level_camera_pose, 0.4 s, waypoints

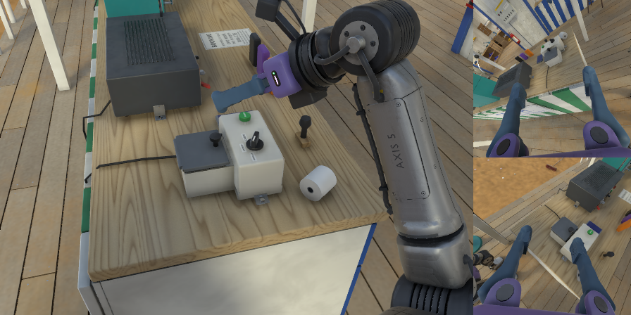R 10 293 485, -63 60 49, 68 11 73, 69. L -460 289 385, 81 39 44, 32 34 -88, 100. Camera 623, 0 65 76, 100 0 0
R502573371437560549568511573069 L385572346581539544532534412100

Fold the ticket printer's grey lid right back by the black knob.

R505591395430567526538503592058
